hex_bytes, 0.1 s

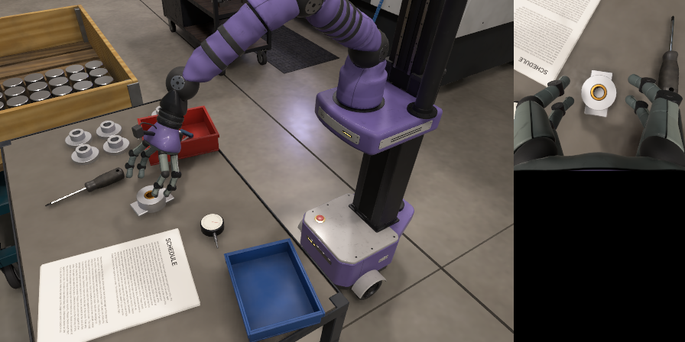R -263 646 717, -37 83 -43, -75 0 66, 85, tips 18 -50 146, 18 50 146, -18 50 147, -18 -50 147. Camera 1555, 0 65 76, 100 0 0

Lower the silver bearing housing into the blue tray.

7C47F18678208077BE546800800800800800800800800800800800800
